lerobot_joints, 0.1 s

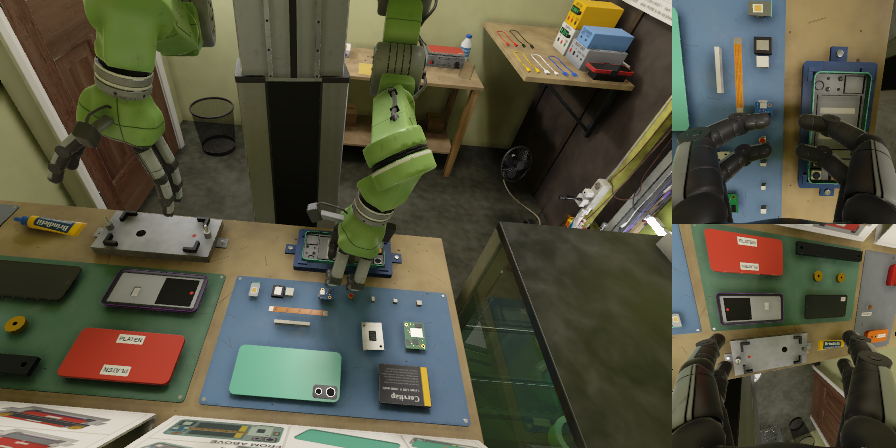R joints -1 -64 96 84 101 145 -145, 355 -276 202, 6 -33 -94, -19 -93 32, 126, tips 18 -74 147, 18 74 147, -18 74 147, -18 -74 147. L joints -15 -28 67 60 55 -121 47, 417 48 43, -5 -23 -97, -98 20 1, 26, tips 18 21 130, 18 -21 131, -18 -21 130, -18 21 130. Torso joints 771. Base. Camera 797 -47 550, -69 15 -71, 14 99 7
{"right_j1.pos": -1.1, "right_j2.pos": -63.7, "right_j3.pos": 96.2, "right_j4.pos": 83.6, "right_j5.pos": 101.0, "right_j6.pos": 145.5, "right_j7.pos": -145.4, "right_grip.pos": 100, "right_thumb_x.pos": 18.4, "right_thumb_y.pos": -73.9, "right_thumb_z.pos": 146.6, "right_index_x.pos": 18.4, "right_index_y.pos": 73.8, "right_index_z.pos": 146.7, "right_middle_x.pos": -18.4, "right_middle_y.pos": 73.8, "right_middle_z.pos": 146.7, "right_ring_x.pos": -18.4, "right_ring_y.pos": -73.8, "right_ring_z.pos": 146.7, "left_j1.pos": -14.7, "left_j2.pos": -28.1, "left_j3.pos": 66.7, "left_j4.pos": 60.1, "left_j5.pos": 55.5, "left_j6.pos": -121.2, "left_j7.pos": 46.6, "left_grip.pos": 21, "left_thumb_x.pos": 18.4, "left_thumb_y.pos": 21.0, "left_thumb_z.pos": 130.2, "left_index_x.pos": 18.4, "left_index_y.pos": -21.3, "left_index_z.pos": 130.5, "left_middle_x.pos": -18.4, "left_middle_y.pos": -20.8, "left_middle_z.pos": 130.2, "left_ring_x.pos": -18.4, "left_ring_y.pos": 20.9, "left_ring_z.pos": 130.4, "t1.pos": 771.4, "forward.pos": 0.0, "left.pos": 0.0, "turn_left.pos": 0.0}

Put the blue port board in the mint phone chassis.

{"right_j1.pos": -1.0, "right_j2.pos": -63.7, "right_j3.pos": 96.2, "right_j4.pos": 83.6, "right_j5.pos": 101.0, "right_j6.pos": 145.5, "right_j7.pos": -145.4, "right_grip.pos": 100, "right_thumb_x.pos": 18.4, "right_thumb_y.pos": -73.8, "right_thumb_z.pos": 146.7, "right_index_x.pos": 18.4, "right_index_y.pos": 73.6, "right_index_z.pos": 146.7, "right_middle_x.pos": -18.4, "right_middle_y.pos": 73.6, "right_middle_z.pos": 146.7, "right_ring_x.pos": -18.4, "right_ring_y.pos": -73.6, "right_ring_z.pos": 146.7, "left_j1.pos": -15.9, "left_j2.pos": -22.4, "left_j3.pos": 63.4, "left_j4.pos": 55.9, "left_j5.pos": 57.0, "left_j6.pos": -116.8, "left_j7.pos": 45.2, "left_grip.pos": 21, "left_thumb_x.pos": 18.4, "left_thumb_y.pos": 20.9, "left_thumb_z.pos": 130.2, "left_index_x.pos": 18.4, "left_index_y.pos": -20.7, "left_index_z.pos": 129.9, "left_middle_x.pos": -18.4, "left_middle_y.pos": -20.9, "left_middle_z.pos": 130.1, "left_ring_x.pos": -18.4, "left_ring_y.pos": 21.0, "left_ring_z.pos": 130.4, "t1.pos": 771.4, "forward.pos": 0.1, "left.pos": -0.1, "turn_left.pos": 0.0}
